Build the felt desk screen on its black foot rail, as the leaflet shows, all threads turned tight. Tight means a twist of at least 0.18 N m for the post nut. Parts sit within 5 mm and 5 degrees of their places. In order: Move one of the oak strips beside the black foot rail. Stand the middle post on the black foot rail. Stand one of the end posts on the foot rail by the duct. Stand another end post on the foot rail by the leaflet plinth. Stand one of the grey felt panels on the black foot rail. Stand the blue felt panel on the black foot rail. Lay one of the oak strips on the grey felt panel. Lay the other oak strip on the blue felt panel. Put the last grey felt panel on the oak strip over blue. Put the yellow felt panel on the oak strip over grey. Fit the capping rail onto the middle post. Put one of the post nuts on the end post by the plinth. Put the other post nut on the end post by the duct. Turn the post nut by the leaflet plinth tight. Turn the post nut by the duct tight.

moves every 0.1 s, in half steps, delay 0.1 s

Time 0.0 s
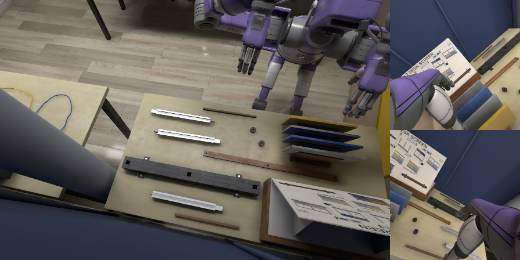C565 R543639376500600500464500407096t515488623i521606624m504606625r487607622e505640432 L614644339500600500535500594096t515512623i521394624m504394625r487393622e686633347

hold
B500499500
B501497500
B502495501
B504492502
B505488502
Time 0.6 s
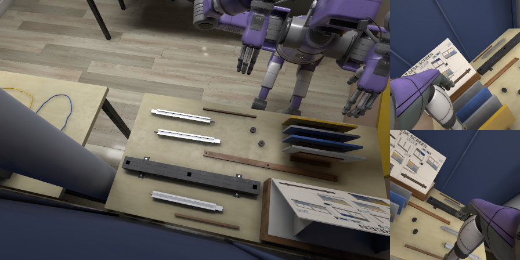C565 R542639376500600500464500407096t515488623i521606624m504606625r487607622e504640432 L613644339500600500535500594096t515512623i521394624m504394625r487393622e685633347

B506486502
B507483503
B508481503
B509478503
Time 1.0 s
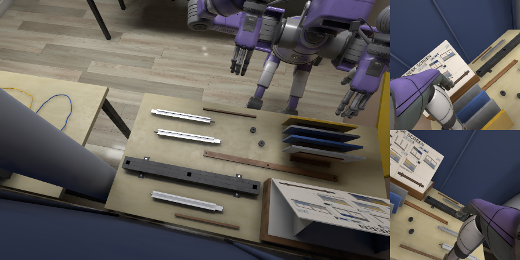C565 R536639375500600500465500406096t515488623i521606624m504606625r487607622e498640431 L607644339500600500535500594096t515512623i521394624m504394625r487393622e680633348

B511475504
B512473505
B512472505
B513470505
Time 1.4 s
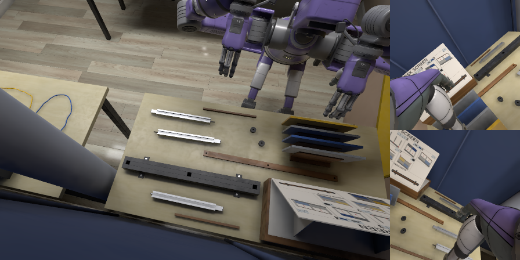C565 R526639373500600500466500406096t515488623i521606624m504606625r487607622e487640429 L597644338500600500534500594096t515512623i521394624m504394625r487393622e670633348

B514467505
B514466505
B515464506
B516463506
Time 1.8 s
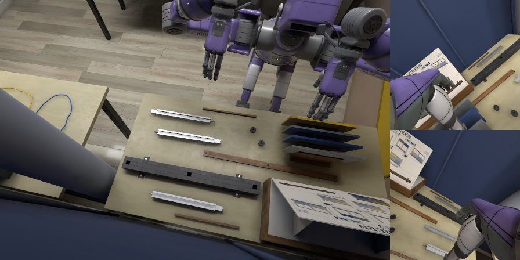C565 R512639371500600500468500405096t515488623i521606624m504606625r487607622e473640426 L585644337500600500532500595096t515512623i521394624m504394625r487393622e657633348

B516462506
B517461506
B517460506
B517459507
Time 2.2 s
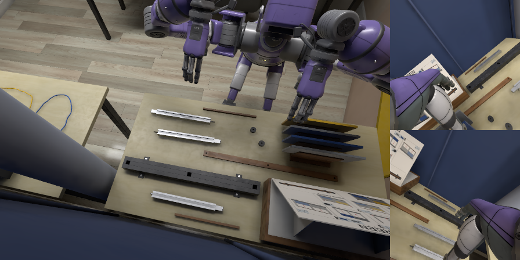C565 R496639368500600500469500405096t515488623i521606624m504606625r487607622e456640423 L569644335500600500531500595096t515512623i521394624m504394625r487393622e642633347

B517460507
B517460507
B518460506
B518459506
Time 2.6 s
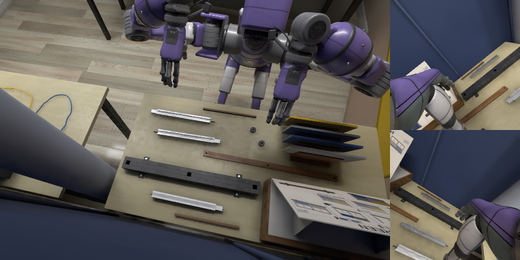C565 R480639365500600500471500404096t515488623i521606624m504606625r487607622e438640418 L553644333500600500529500596096t515512623i521394624m504394625r487393622e625633347

B517460506
B516461507
B517461507
B516463506
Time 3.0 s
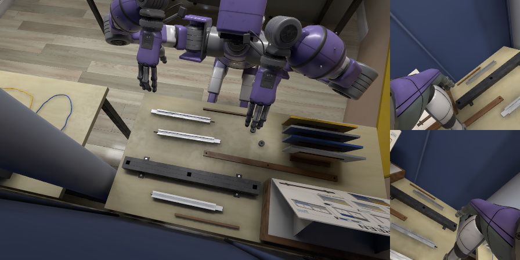C565 R463639361500600500473500404096t515488623i521606624m504606625r487607622e420640414 L537644331500600500527500596096t515512623i521394624m504394625r487393622e608633346

B515464505
B515465506
B514467506
B514468505
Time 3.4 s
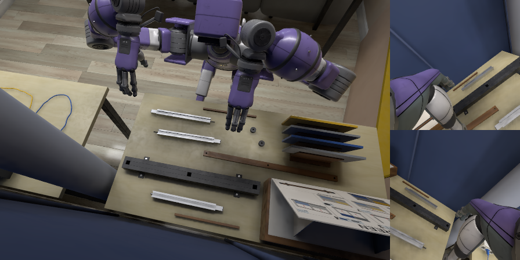C565 R447639358500600500475500403096t515488623i521606624m504606625r487607622e404640409 L522644329500600500525500597096t515512623i521394624m504394625r487393622e593633345

B513470504
B512472504
B510475504
B509477504
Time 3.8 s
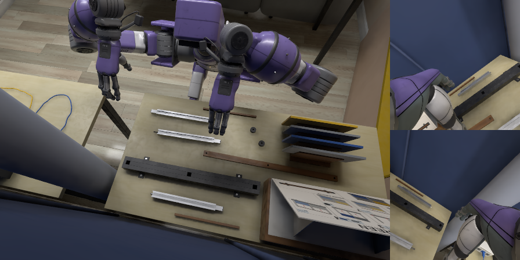C565 R434639354500600500476500403096t515488623i521606624m504606625r487607622e391640405 L509644326500600500524500597096t515512623i521394624m504394625r487393622e581633344

B509479504
B508482503
B507485502
B506487502
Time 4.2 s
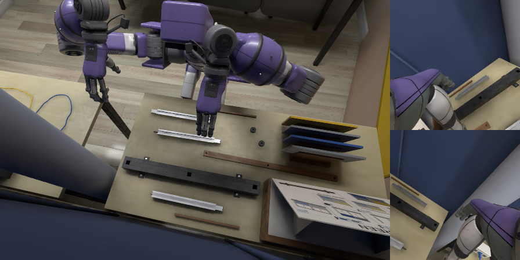C565 R426639352500600500477500403096t515488623i521606624m504606625r487607622e382640403 L501644325500600500523500597096t515512623i521394624m504394625r487393622e572633343

B504489502
B503492502
hold
B501499500
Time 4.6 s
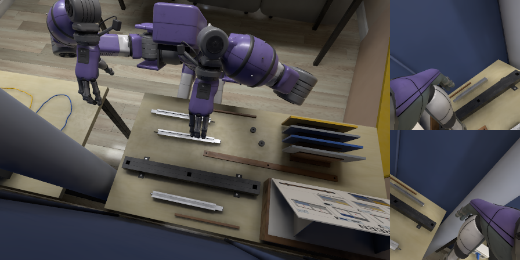C565 R421639351500600500478500403096t515488623i521606624m504606625r487607622e377640401 L497644324500600500522500598096t515512623i521394624m504394625r487393622e568633342

hold
hold
hold
hold
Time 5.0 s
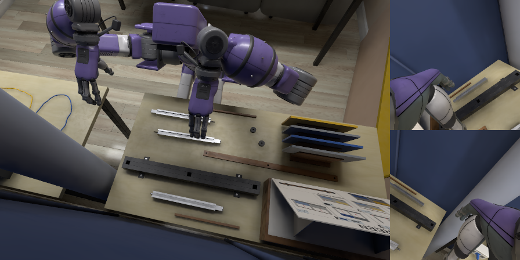C565 R421639350500600500478500403096t515488623i521606624m504606625r487607622e377640401 L497644324500600500522500598096t515512623i521394624m504394625r487393622e568633342

E500497
E500481
E500452
E500417
E513435
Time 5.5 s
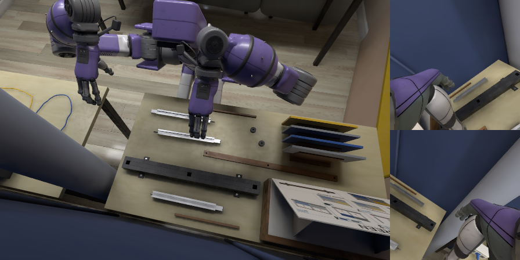C565 R421639350500600500478500403096t515488623i521606624m504606625r487607622e377640401 L497644324500600500522500598096t515512623i521394624m504394625r487393622e568633342

E513505
E511571
E505599
E502588
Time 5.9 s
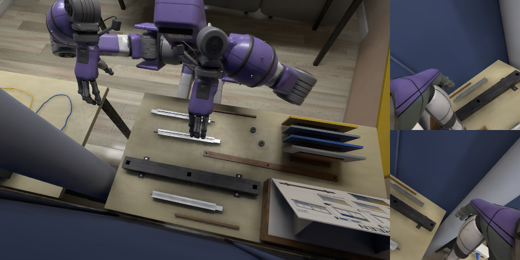C565 R421639350500600500478500403096t515488623i521606624m504606625r487607622e377640401 L497644324500600500522500598096t515512623i521394624m504394625r487393622e568633342

E500556
hold
hold
hold
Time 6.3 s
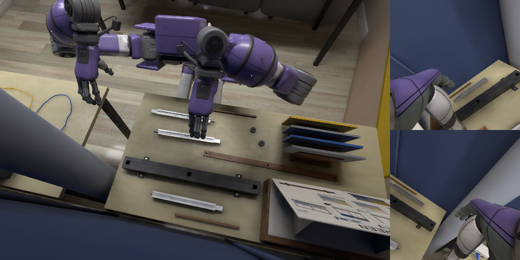C565 R421639350500600500478500403096t515488623i521606624m504606625r487607622e377640401 L497644324500600500522500598096t515512623i521394624m504394625r487393622e568633342

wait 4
Lr500502500
Li501500500m501500500r500520501
Li502500500r501552487
Lm502500500r502563458
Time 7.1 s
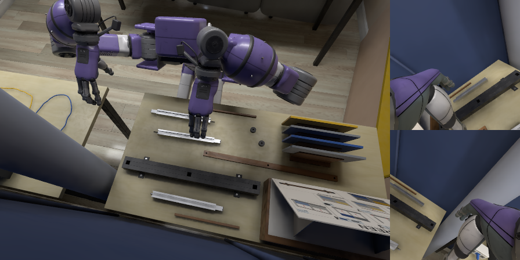C565 R421639350500600500478500403096t515488623i521606624m504606625r487607622e377640401 L497644324500600500522500598096t515512623i521394624m504394625r488398622e568633342

Li502500500r502544447
Lr502516459
Lr501502484
Lr500500494
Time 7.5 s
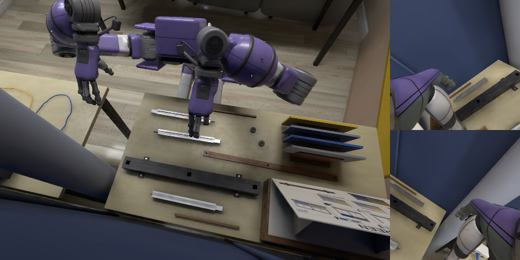C565 R421639350500600500478500403096t515488623i521606624m504606625r487607622e377640401 L497644324500600500522500598096t515512623i524395624m506394625r490460572e568633342

R498502498 L500502498t500498501i500506501m500503500r500500497
R493518493500498498500 L501512490t500492501i500511501m500508500
R484538486500494498500 L503522477t500489501i500514501m500512500
R473558478499492496500 L504532467500500502500t500488501i500512500m500512500
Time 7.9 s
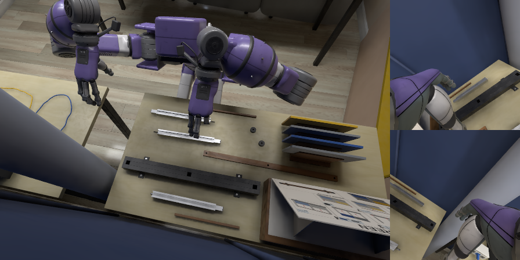C565 R421640350500600500478500402096t515488623i521606624m504606625r487607622e376641401 L497645323500600500522500598096t515510624i524401625m506397625r490460567e568633342

R466570470499490496500 L503536461t500488500i500511500m500512500
R459578469500490498500 L504542457t500488500i500511500m500512500
R458580472500488502500 L504546453t500488500i500511500m500512500
R458576474500488502500 L503548449500502502500t500488500i500511500m500512500
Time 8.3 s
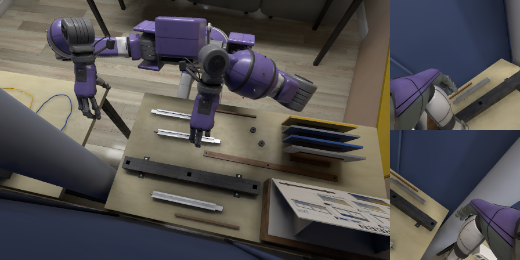C565 R414654344502600500485500401096t515488623i521606624m504606625r487607622e371652406 L497652315499600500522500598065t515495624i524416626m506412625r490460566e570639340

R460568475498490502500 L503546449t500489500i500512500m500512500
R469554480498494502500 L505546449t500490500i500512500m500512500
R478538487500496502500 L505548447500498500500t500490500i500506500m500512500e507524495
R489518493500496502500e498502514 L505546447t500490500i500506500m500505500
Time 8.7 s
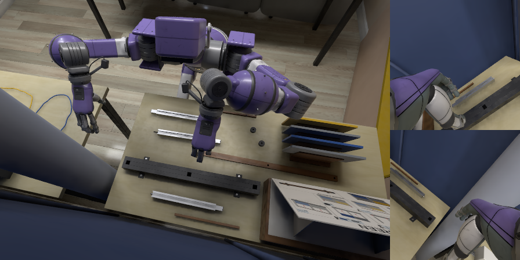C565 R406669339501600500492500400096t515488623i521606624m504606625r487607622e368661413 L498662305499600501523500597037t515481624i524430626m506427625r490460566e572646338

L505546447t500497500m500505500
R500500500 L503546449498498500500t500496500
L503548447t500497499i500503499m500503499
L503546447t501490497i499505498m500505498r500500498
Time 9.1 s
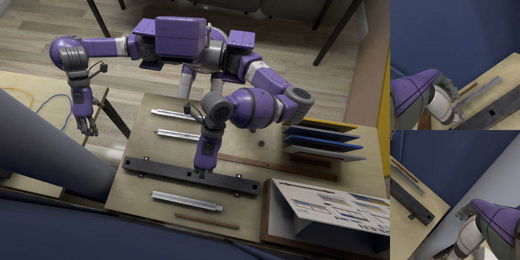C565 R404671339500600500494500400096t515488623i521606624m504606625r487607622e367661415 L499672293498600501522500598023t515474625i524436626m506435625r490460566e573651336

L505546449t500498500i500501500m500501500r500500499
L505548451498500498500i500498501m500499501r500500501
L503548451498498498500r500500501
L503548449i500498500
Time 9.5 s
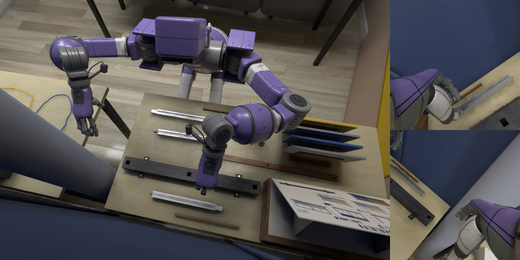C565 R404671338500600500494500400096t515488623i521606624m504606625r487607622e367661415 L500682282499600500522500598017t516469624i524438625m506437625r490460565e572657334

L503546449
L505546449e491518493
L503546449498498500500e487516492
L503544447e482518490
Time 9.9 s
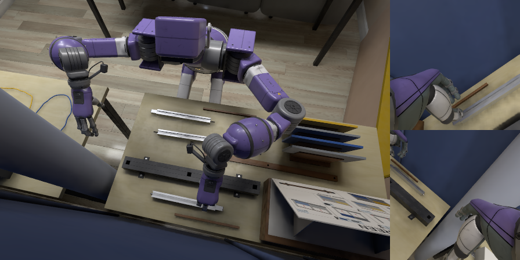C565 R404671338500600500494500400096t515488623i521606624m504606625r487607622e367661415 L501692271499600500521500598020t515471624i524436625m506436625r490460566e570662333

L503546447e481520491
L503544449
L500544456
L501544462
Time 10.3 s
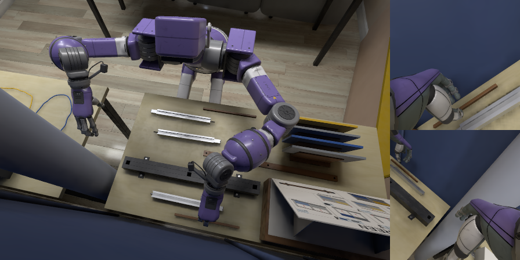C565 R404671338500600500494500400096t515488623i521606624m504606625r487607622e367661415 L501701261499600500520500598020t515471624i524436625m506436625r490460566e566666330

L500538470500498498500
L501532480
L498526488500500500500
L501518496
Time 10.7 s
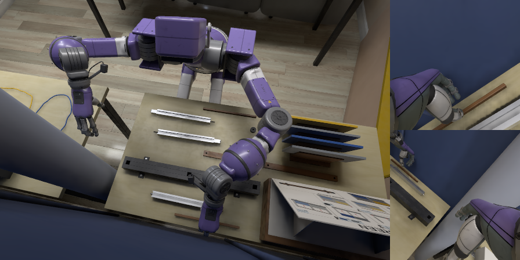C565 R404671338500600500494500400096t515488623i521606624m504606625r487607622e367661415 L501710254500600500519500598020t515471624i524436625m506436625r490460566e561670329

hold
hold
hold
L500520500
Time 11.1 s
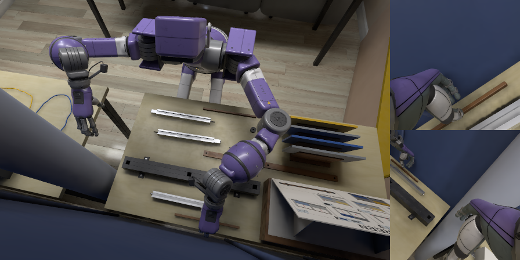C565 R404671338500600500494500400096t515488623i521606624m504606625r487607622e367661415 L501712253500600500519500598020t515471624i524436625m506436625r490460566e561671329

L502540500
L502544500
L500536500
L500520500
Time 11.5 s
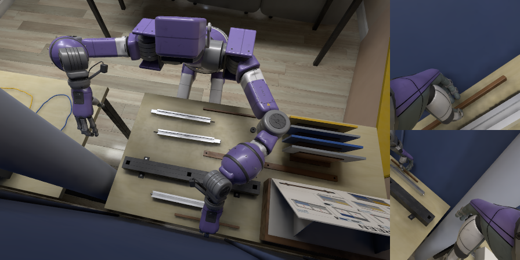C565 R404671338500600500494500400096t515488623i521606624m504606625r487607622e367661415 L502719253500600500519500598020t515471624i524436625m506436625r490460566e562674329

L500508500
R500500500
hold
Lt500497500i500502500m500503500
Lt500495500i500505500m500505500
Lm500505500
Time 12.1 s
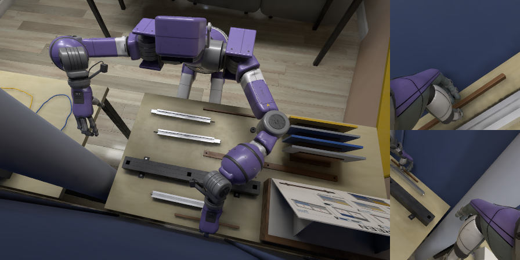C565 R404671339500600500494500400096t515488623i521606624m504606625r487607622e367661415 L502720253500600500519500598018t515470625i524436625m506437626r490460566e562675329

Lt500494500i500505500m500505500
Lt500493500i500505500m500504500
Lt501485495i499506498m500506497r500500499
Lt503472489i498513495m499513494r500500497
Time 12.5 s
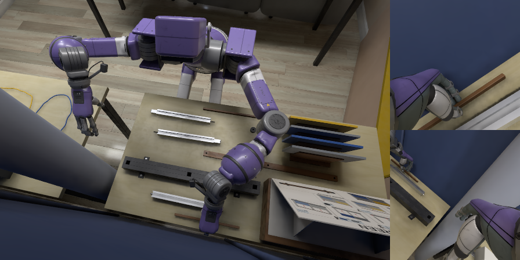C565 R404671339500600500494500400096t515488623i521606624m504606625r487607622e367661415 L501720253500600500519500598009t515467625i524443625m506443626r490460566e562675329

Lt503471487i497513494m499514493
L500502500t502482493i498509497m500510496r500500497
L500486500t502485495i499508498m501508497r500500497e502486500
L500468502
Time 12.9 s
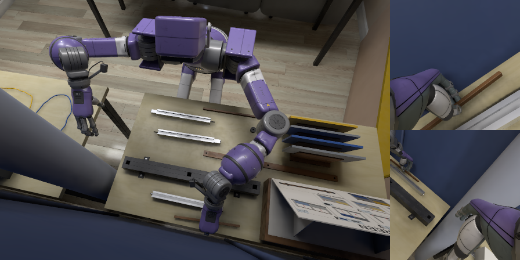C565 R404671339500600500494500400096t515488623i521606624m504606625r487607622e367661415 L501720253500600500519500598003t515463624i523444625m506445625r490460563e562675329

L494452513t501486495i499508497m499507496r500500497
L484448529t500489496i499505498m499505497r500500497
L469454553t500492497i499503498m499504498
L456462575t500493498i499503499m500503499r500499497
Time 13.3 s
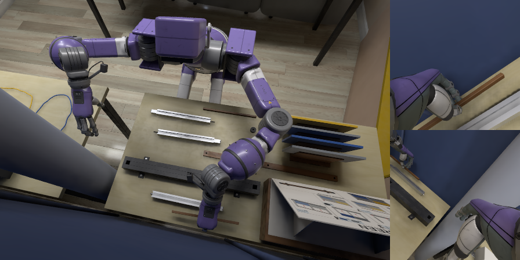C565 R404671338500600500494500400096t515488623i521606624m504606625r487607622e367661415 L499711258500600500519500598004t515464624i524444625m506444625r490460559e562671329

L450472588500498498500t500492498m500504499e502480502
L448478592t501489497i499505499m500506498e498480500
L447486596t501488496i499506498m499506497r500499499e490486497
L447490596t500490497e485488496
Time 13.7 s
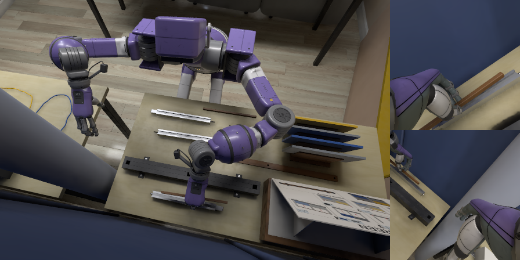C565 R404671339500600500494500400096t515488623i521606624m504606625r487607622e367661415 L489705276500600499518501598005t515464624i524444625m507444626r490459557e563667330

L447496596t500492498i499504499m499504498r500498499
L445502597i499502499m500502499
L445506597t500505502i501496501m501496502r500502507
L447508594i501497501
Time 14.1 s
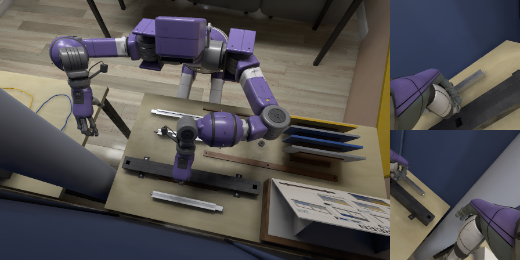C565 R404671339500600500494500400096t515488623i521606624m504606625r487607622e367661415 L478704296500600499518501598000t515458623i523447624m506448624r490457556e558665328

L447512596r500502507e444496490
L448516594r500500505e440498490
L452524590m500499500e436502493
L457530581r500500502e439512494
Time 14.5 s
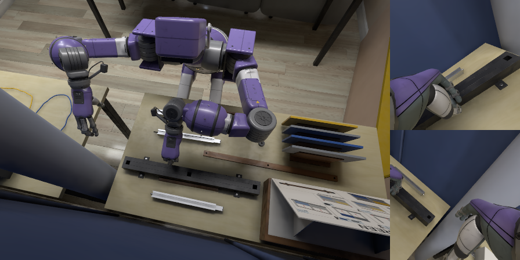C565 R404671339500600500494500400096t515488623i521606624m504606625r487607622e367661415 L467707316500600499518501598003t515462624i524444625m507444625r490459565e547665326

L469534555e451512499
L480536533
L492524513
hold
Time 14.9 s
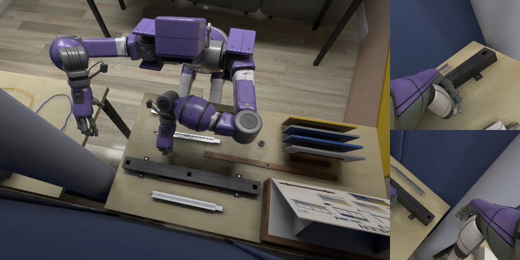C565 R404671338500600500494500400096t515488623i521606624m504606625r487607622e367661415 L461714327501600499518500598003t515462625i524444625m506444625r490459566e537667325

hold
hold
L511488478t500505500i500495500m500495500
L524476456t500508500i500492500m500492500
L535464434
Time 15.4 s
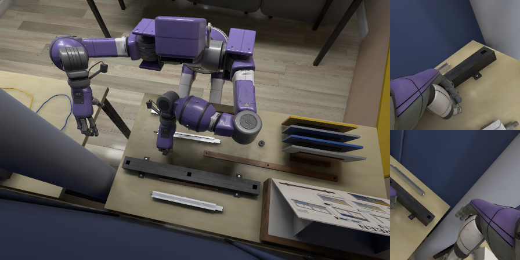C565 R404671339500600500494500400096t515488623i521606624m504606625r487607622e367661415 L462714325501600500518500598005t515463625i524443625m506443625r490459566e538668325

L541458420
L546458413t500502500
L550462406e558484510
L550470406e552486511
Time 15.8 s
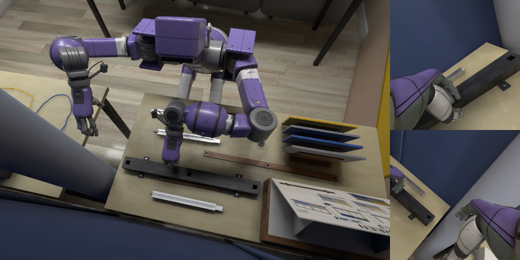C565 R404671339500600500494500400096t515488623i521606624m504606625r487607622e367661415 L470706309501600500518500598019t515470624i524436625m507436625r490459566e550665326

L551474404
L551482404
L549486404
L551492402
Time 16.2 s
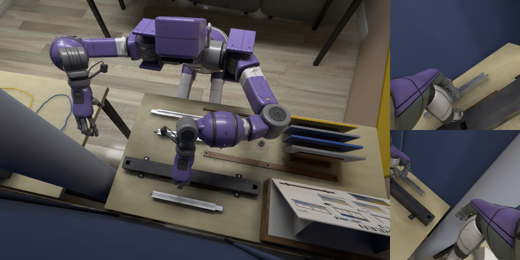C565 R404671339500600500494500400096t515488623i521606624m504606625r487607622e367661415 L481700290501600500519500598019t515470624i524436625m507436625r490459566e559663328

L552498406
L550506408e508502503
L544514421
L529522446
